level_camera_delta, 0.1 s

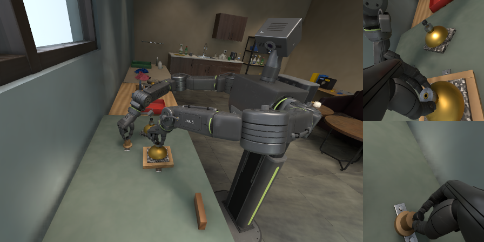R -213 463 657, 0 100 -1, -68 -1 -74, 4, tips 13 27 104, 13 49 105, 5 38 53, -8 34 48, -18 34 44. L -54 427 585, 1 100 -2, 69 -2 -73, 19, tips 13 -24 104, 20 -55 105, 5 -56 105, -8 -34 49, -18 -34 44. Base. Camera 512, 5 46 88, 99 -11 0

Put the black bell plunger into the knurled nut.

R500500500500500500496t502514495i502486495m500500500r500500500l500500500 L499500500502568501485t501486496i499507499m500507498r500499499l500499499 B500500500
